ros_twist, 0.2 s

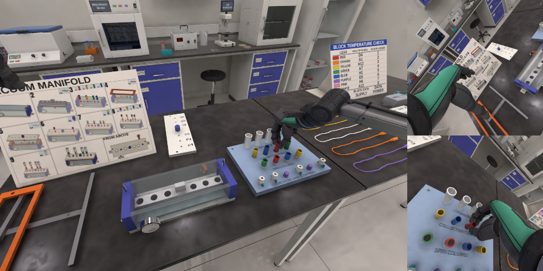R 630 -210 878, -1 -1 -100, 98 21 -1, 9, tips 15 35 125, 24 59 126, 7 59 125, -10 41 63, -21 39 58. L 367 351 1157, 1 0 -100, -100 0 -1, 96, tips 15 12 123, 21 -106 124, 4 -106 125, -13 -107 122, -28 -104 102. Base. Head 5 27. Camera 172 7 1256, 79 7 -61, 8 -100 -1

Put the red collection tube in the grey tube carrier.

right_twist: {linear: {x: -0.007, y: 0.006, z: 0.100}, angular: {x: 0.00, y: 0.00, z: 0.00}}
right_gripper: {position: 0.000}
right_thumb: {thumb_x: 0.000, thumb_y: 0.000, thumb_z: 0.000}
right_index: {index_x: 0.000, index_y: 0.000, index_z: 0.000}
right_middle: {middle_x: 0.000, middle_y: -0.005, middle_z: -0.001}
right_ring: {ring_x: 0.000, ring_y: 0.000, ring_z: -0.007}
right_little: {little_x: 0.000, little_y: 0.000, little_z: -0.007}
left_twist: {linear: {x: 0.000, y: 0.000, z: 0.000}, angular: {x: 0.00, y: 0.00, z: 0.00}}
left_gripper: {position: 0.096}
left_thumb: {thumb_x: 0.000, thumb_y: 0.000, thumb_z: 0.000}
left_index: {index_x: 0.000, index_y: 0.000, index_z: 0.000}
left_middle: {middle_x: 0.000, middle_y: 0.000, middle_z: 0.000}
left_ring: {ring_x: 0.000, ring_y: 0.000, ring_z: 0.000}
left_little: {little_x: 0.000, little_y: 0.000, little_z: 0.000}
cmd_vel: {linear: {x: 0.000, y: 0.000}, angular: {z: 0.00}}
head: {pan: 0.00, tilt: 0.00}
